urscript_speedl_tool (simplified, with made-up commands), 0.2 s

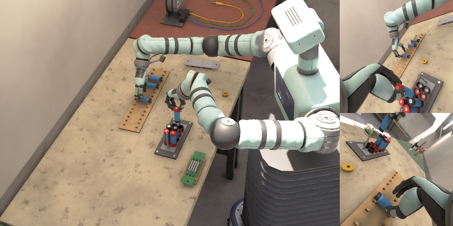R -176 1367 1455, 0 100 0, -31 0 -95, 32, tips 13 17 104, 18 62 105, 4 62 105. L -31 1258 1255, 2 100 -2, 81 -3 -58, 13, tips 13 -25 104, 17 -50 105, 4 -52 105. Base. Camera 1422, -3 71 70, 100 5 0

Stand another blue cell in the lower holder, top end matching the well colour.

right: speedl(in_tool([-0.003, -0.002, 0.026, 0.00, 0.00, 0.00]), a=5)
right: rq_move(153)
right: set_thumb([0.000, 0.000, 0.000])
right: set_index([0.000, 0.000, 0.000])
right: set_middle([0.000, 0.000, 0.000])
left: speedl(in_tool([0.000, 0.000, 0.000, 0.00, 0.00, 0.00]), a=5)
left: rq_move(255)
left: set_thumb([0.000, 0.000, 0.000])
left: set_index([0.000, 0.000, 0.000])
left: set_middle([0.000, 0.000, 0.000])
set_base([0.000, 0.000, 0.00])
